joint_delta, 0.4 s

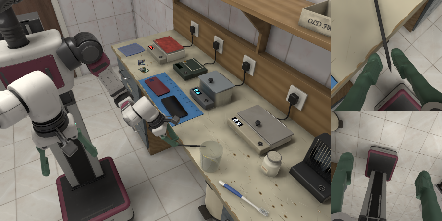R joints 103 0 20 -157 115 -152, 524 51 326, 0 0 -100, 0 -100 0, 100. L joints -2 19 120 -8 -102 58, 360 417 29, 26 43 -87, 85 -53 0, 17. Torso joints 740. Camera 974 120 808, -68 30 -67, 44 89 -5

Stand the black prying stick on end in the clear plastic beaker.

R501500497500498499500 L496501482504525498500
